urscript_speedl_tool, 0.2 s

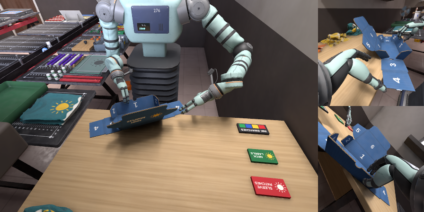R -172 503 642, 13 92 -37, 30 -39 -87, 22, tips 13 22 104, 18 56 105, 3 56 105. L 118 485 578, -48 77 43, 67 1 74, 81, tips 13 10 103, 18 -88 105, 3 -90 105. Base. Camera 562, -2 64 76, 100 3 0

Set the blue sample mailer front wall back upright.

speedl(in_tool([0.000, 0.002, 0.041, 0.00, 0.00, 0.00]), a=5) # right
rq_move(209) # right
set_thumb([0.000, 0.007, 0.000]) # right
set_index([0.000, -0.017, 0.000]) # right
set_middle([0.000, -0.017, 0.000]) # right
speedl(in_tool([0.000, 0.000, 0.000, 0.00, 0.00, 0.00]), a=5) # left
rq_move(0) # left
set_thumb([0.000, 0.000, 0.000]) # left
set_index([0.000, 0.000, 0.000]) # left
set_middle([0.000, 0.000, 0.000]) # left
set_base([0.000, 0.000, 0.00])
